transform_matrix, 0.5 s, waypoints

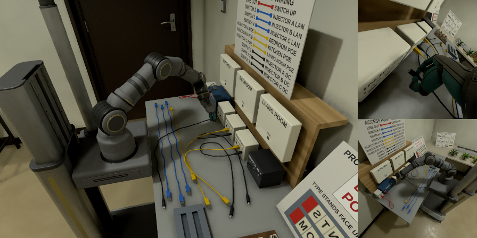R 504 193 786, 15 0 -99, 2 -100 0, 1, tips 15 29 90, 16 48 92, 5 37 53. Base. Camera 223 -691 1455, 10 81 -58, 98 -17 -7
matrix: 0.988 0.025 0.152 0.504 0.024 -1.000 0.003 0.193 0.152 0.000 -0.988 0.786; gripper: 0.001; thumb: 0.015 0.029 0.090; index: 0.016 0.048 0.092; middle: 0.005 0.037 0.053
base: 0.000 0.000 0.000

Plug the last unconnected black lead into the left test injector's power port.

matrix: 0.987 -0.001 0.160 0.510 -0.002 -1.000 0.001 0.193 0.160 -0.001 -0.987 0.777; gripper: 0.000; thumb: 0.016 0.034 0.088; index: 0.017 0.042 0.089
